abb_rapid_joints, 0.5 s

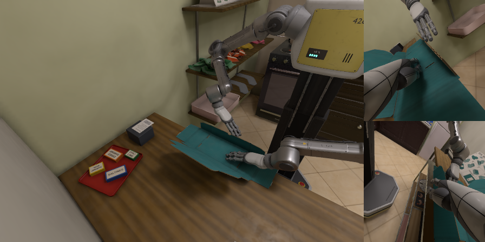R joints -10 63 -31 124 66 -49 -43, 335 -327 889, -1 -6 -100, 26 96 -6, 40, tips 30 104 101, 29 155 105, 5 166 110, -13 154 107. L joints 43 21 -84 87 58 -28 -16, 476 -106 834, 1 -13 -99, -3 99 -13, 38, tips 31 -106 97, 29 -154 106, 4 -166 109, -19 -156 106. Torso joints 931. Base. Camera 1059 24 1599, -56 -54 -63, -65 75 -7
T_ROB_R: MoveAbsJ [-10.1,62.5,-31.4,124.0,65.6,-48.8,-43.4], vmax, fine, tool0;
T_ROB_R: g_MoveTo 39.7;
T_ROB_R: Set_thumb [30.4,104.2,101.0];
T_ROB_R: Set_index [28.7,154.7,104.8];
T_ROB_R: Set_middle [5.0,165.7,110.0];
T_ROB_R: Set_ring [-13.1,153.9,107.4];
T_ROB_L: MoveAbsJ [43.2,20.9,-84.0,86.6,57.7,-28.2,-15.8], vmax, fine, tool0;
T_ROB_L: g_MoveTo 37.7;
T_ROB_L: Set_thumb [31.1,-106.3,97.3];
T_ROB_L: Set_index [29.2,-154.2,106.0];
T_ROB_L: Set_middle [4.0,-166.4,109.1];
T_ROB_L: Set_ring [-19.4,-155.5,106.5];
Set_torso [931.3];
Set_base [0.0,0.0,0.0];

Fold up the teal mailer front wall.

T_ROB_R: MoveAbsJ [-4.8,60.6,-33.1,122.7,62.0,-55.3,-39.0], vmax, fine, tool0;
T_ROB_R: g_MoveTo 40.4;
T_ROB_R: Set_thumb [29.9,104.4,101.9];
T_ROB_R: Set_index [28.7,154.8,104.7];
T_ROB_R: Set_ring [-22.6,158.9,102.3];
T_ROB_L: MoveAbsJ [43.5,20.0,-84.7,85.5,56.1,-31.0,-14.3], vmax, fine, tool0;
T_ROB_L: g_MoveTo 45.7;
T_ROB_L: Set_thumb [27.0,-92.7,112.9];
T_ROB_L: Set_index [29.2,-155.2,104.7];
T_ROB_L: Set_middle [5.0,-155.5,119.8];
T_ROB_L: Set_ring [-17.9,-156.5,105.4];
Set_torso [930.2];
Set_base [0.0,0.1,0.0];
